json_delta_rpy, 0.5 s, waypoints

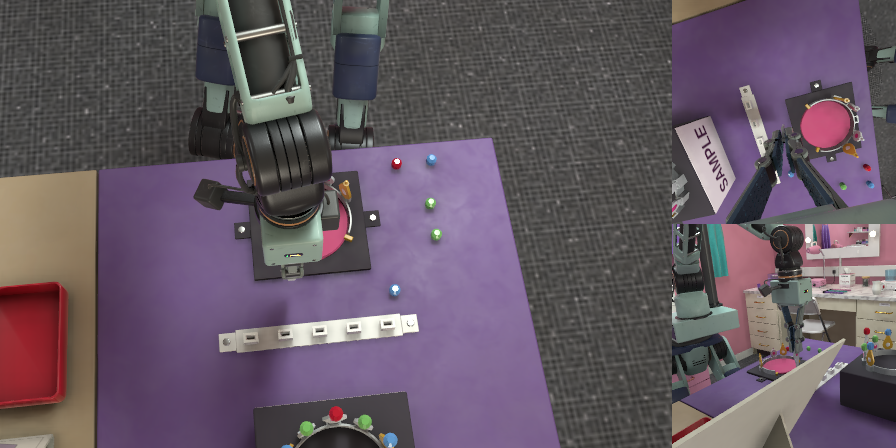R 578 78 104, 1 0 -100, -97 -22 -1, 6. Camera 866 126 947, -38 0 -93, -11 99 4

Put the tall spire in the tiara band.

{"arm": {"position": {"x": -125.7, "y": -2.4, "z": 0.8}, "rotation": {"roll": 0.0, "pitch": 0.7, "yaw": 0.1}, "grip": 0.00}}
